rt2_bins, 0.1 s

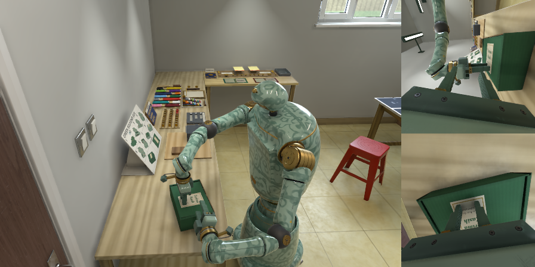R 554 102 88, 1 -2 -100, 7 -100 2, 30. L 505 245 161, 1 -100 -1, 29 1 -96, 50. Base. Camera 680 1027 990, -19 -84 -50, -98 22 0

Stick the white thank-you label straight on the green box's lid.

0 127 128 131 128 128 129 185 128 128 128 128 128 128 139 128 128 128
